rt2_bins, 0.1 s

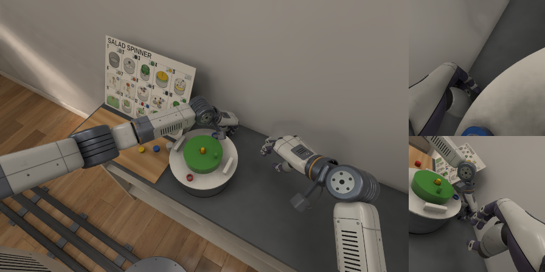R 580 -207 198, 17 30 -94, 47 81 35, 27, tips 15 26 124, 24 68 126, 6 68 125, -9 40 66, -21 39 60. L 705 -21 24, 0 0 -100, -84 54 0, 9, tips 15 -29 124, 15 -63 126, 6 -43 74, -10 -40 66, -21 -39 59. Base. Camera 241 -194 753, 47 29 -83, 49 -87 -2

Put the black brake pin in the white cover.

0 128 128 128 128 128 128 185 128 128 128 128 128 128 128 128 128 128 128 128 128 128 128 128 128 128 128 128 128 248 128 127 128 129 129 128 128 128 128 128 128 128 128 128 128 128 128 128
